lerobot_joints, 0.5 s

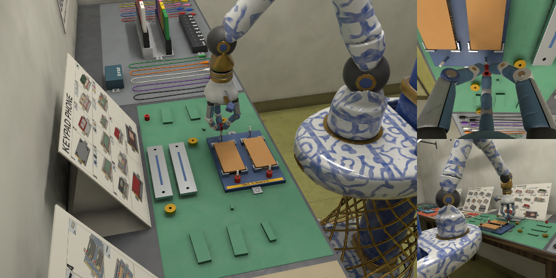R joints 30 18 16 124 -9 40 22, 411 -100 74, -1 -1 -100, 86 -50 0, 10, tips 0 -12 146, 11 6 146, -13 8 146. Torso joints 504. Base. Camera 662 822 768, -18 -77 -62, -97 23 -1
{"j1.pos": 30.2, "j2.pos": 17.6, "j3.pos": 16.5, "j4.pos": 123.9, "j5.pos": -8.5, "j6.pos": 39.7, "j7.pos": 22.5, "grip.pos": 7, "thumb_x.pos": 0.0, "thumb_y.pos": -12.0, "thumb_z.pos": 146.3, "index_x.pos": 11.2, "index_y.pos": 6.4, "index_z.pos": 145.7, "middle_x.pos": -12.7, "middle_y.pos": 7.7, "middle_z.pos": 146.5, "t1.pos": 503.5, "forward.pos": 0.0, "left.pos": 0.0, "turn_left.pos": 0.0}

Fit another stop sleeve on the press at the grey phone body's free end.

{"j1.pos": 30.0, "j2.pos": 18.8, "j3.pos": 16.3, "j4.pos": 124.3, "j5.pos": -8.7, "j6.pos": 38.6, "j7.pos": 22.6, "grip.pos": 0, "thumb_x.pos": 0.0, "thumb_y.pos": -5.9, "thumb_z.pos": 143.4, "index_x.pos": 4.4, "index_y.pos": 2.2, "index_z.pos": 142.2, "middle_x.pos": -4.4, "middle_y.pos": 2.3, "middle_z.pos": 142.3, "t1.pos": 503.5, "forward.pos": 0.0, "left.pos": 0.1, "turn_left.pos": 0.0}
